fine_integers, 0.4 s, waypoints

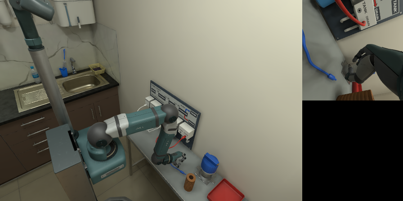R 532 -121 892, 39 -39 -83, 92 16 36, 12, tips 17 28 107, 17 66 108, 7 43 74. Base. Camera -49 -564 1933, 45 67 -59, 84 -55 3
53165,-12085,89183,17274,18775,-311,1188,1711,2786,10682,1729,6617,10797,664,4330,7431,0,0,0

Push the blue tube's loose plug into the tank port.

52711,-13675,84677,14042,20670,-3920,1178,1728,2737,10644,1707,6599,10795,664,4335,7447,10,0,0
